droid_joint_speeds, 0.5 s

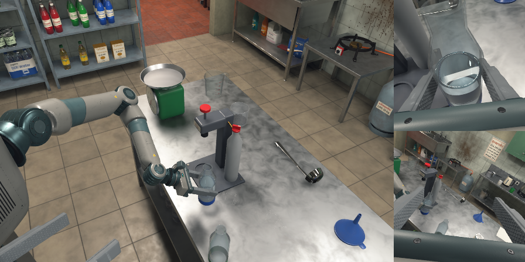R joints 67 37 -22 133 -90 67 2, 485 -40 643, 29 93 -21, 94 -24 26, 128. L joints 17 70 -55 119 -10 -71 -77, 557 536 115, 73 45 -51, 52 -85 0, 71. Torso joints 825. Camera 746 -238 1112, -23 71 -66, 95 31 0

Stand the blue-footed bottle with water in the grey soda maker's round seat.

[0.00, 0.00, 0.00, 0.00, 0.00, 0.00, 0.00, 0.00, -0.01, 0.00, 0.00, 0.00, -0.01, 0.00, 0.02, 0.49, 0.000]
